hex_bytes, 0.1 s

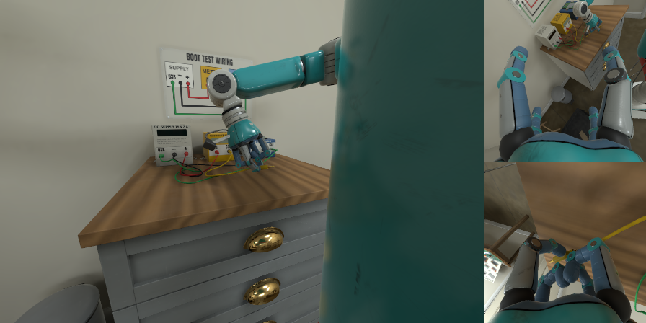R 43 113 386, 43 89 -13, 30 0 95, 5, tips 0 -8 111, 9 0 74, 0 10 110, -3 0 74. L -328 -274 -38, 20 55 81, 97 -23 -8, 126, tips 0 73 123, 73 0 123, 0 -73 123, -73 0 123. Base. Head -58 13. Camera 154, 0 23 97, 100 0 0

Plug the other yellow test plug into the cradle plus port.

7E68B77D97608046BBFFF8008008008008008008008008007EF8007F3800800800800800800000800800800800800800800800800800800800800800800800800
